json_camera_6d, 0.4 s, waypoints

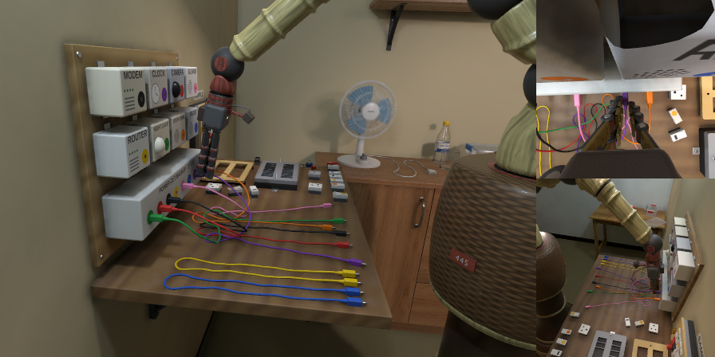R -165 -25 957, -24 92 32, 10 -31 95, 11. Base. Camera 405, 4 -95 -31
{"arm": {"position": [-0.165, -0.025, 0.957], "rotation": [-0.965, -0.261, 0.018, 0.101, -0.307, 0.946], "gripper": 0.011}, "base": [0.000, 0.000, 0.000]}

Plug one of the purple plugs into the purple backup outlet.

{"arm": {"position": [-0.182, -0.029, 0.957], "rotation": [-0.956, -0.294, 0.006, 0.099, -0.304, 0.947], "gripper": 0.000}, "base": [0.000, 0.000, 0.000]}
